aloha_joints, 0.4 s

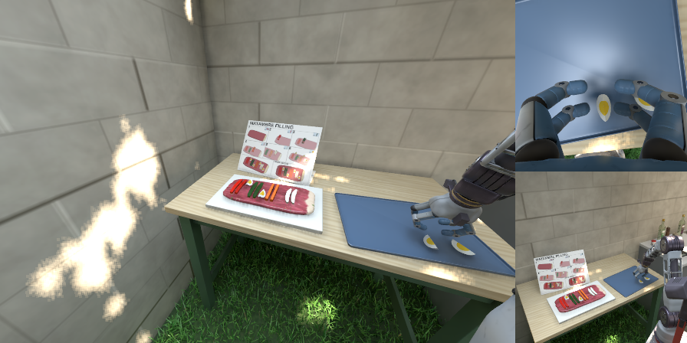R joints 46 19 115 15 26 58, 717 -383 54, 31 -16 -94, -45 -89 0, 34, tips 18 -25 130, 18 25 130, -18 26 130, -18 -25 130. Torso joints 309. Base. Camera 333 186 460, 89 -4 -46, -4 -100 0
[0.810, 0.339, 2.014, 0.266, 0.462, 1.013, 0.27, 0.018, -0.025, 0.130, 0.018, 0.025, 0.130, -0.018, 0.026, 0.130, -0.018, -0.025, 0.130, 0.309, 0.000, 0.000, 0.000]

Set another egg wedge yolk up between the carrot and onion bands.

[0.826, 0.378, 2.040, 0.359, 0.424, 0.838, 0.27, 0.018, -0.025, 0.130, 0.018, 0.025, 0.130, -0.018, 0.026, 0.130, -0.018, -0.026, 0.130, 0.309, 0.000, 0.000, 0.000]
